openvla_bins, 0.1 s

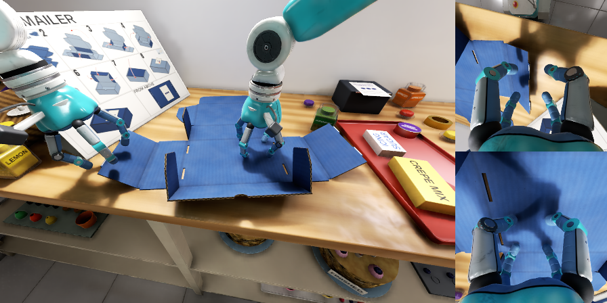R 69 -13 407, -1 75 66, -75 -44 49, 63, tips 0 -38 123, 38 0 123, 0 38 123, -38 0 123. L -244 1 332, 22 72 65, -65 61 -46, 60, tips 0 36 123, 36 0 123, 0 -37 123, -37 0 123. Base. Head 0 41. Camera 273, 0 -75 -66

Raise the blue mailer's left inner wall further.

128 128 128 128 128 128 128 128 128 128 128 128 128 128 128 128 128 128 128 136 131 132 128 135 120 121 128 128 128 128 128 128 128 128 128 128 128 128 128 128 128 128 128
